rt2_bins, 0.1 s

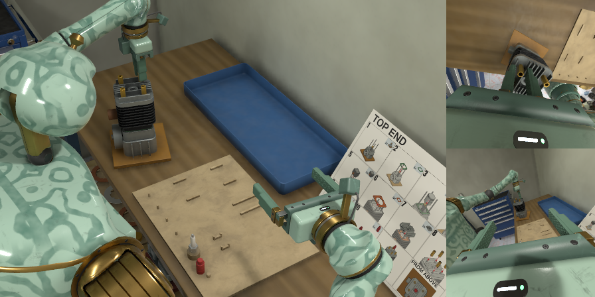R 424 -200 389, 24 97 -7, 97 -24 -9, 110. L 551 486 228, 0 0 -100, -22 -98 0, 22. Base. Camera -153 -722 1109, 49 59 -64, 77 -64 -1

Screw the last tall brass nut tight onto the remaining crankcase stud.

0 128 128 128 128 128 128 0 128 128 128 128 128 128 203 128 128 128
